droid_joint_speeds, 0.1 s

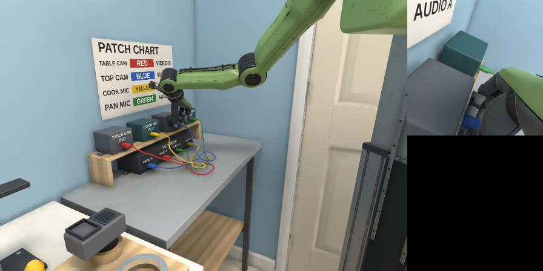R joints 17 39 66 -97 120, 409 -585 928, 14 -13 -98, -67 -74 0, 15, tips 14 32 124, 24 61 125, 6 63 124, -10 43 56. Torso joints 850. Base. Camera 489 397 1174, -18 -94 -29, -98 19 -1

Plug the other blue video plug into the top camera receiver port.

[0.09, -0.02, -0.17, 0.10, -0.03, 1.00, 0.005, 0.023, -0.010, -0.007, -0.016, -0.003, 0.002, -0.013, -0.005, 0.000, 0.000, 0.000, 0.000, 0.000, 0.000, 0.00]
